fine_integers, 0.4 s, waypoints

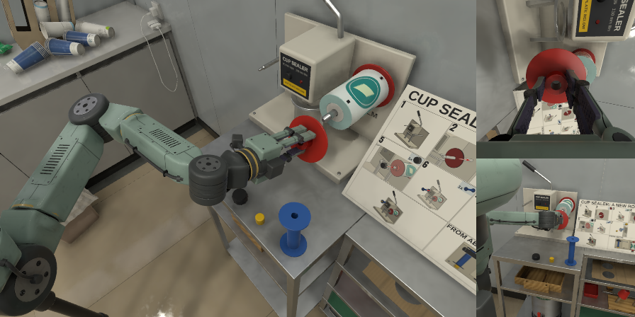R 824 -84 985, 95 4 -32, 32 1 95, 36. Base. Camera 509 -387 1446, 30 59 -75, 81 -58 -13
82419,-8405,98474,14193,14764,10628,3558,0,0,0

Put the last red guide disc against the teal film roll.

84963,-9093,101483,11879,12416,12336,2625,17,4,0
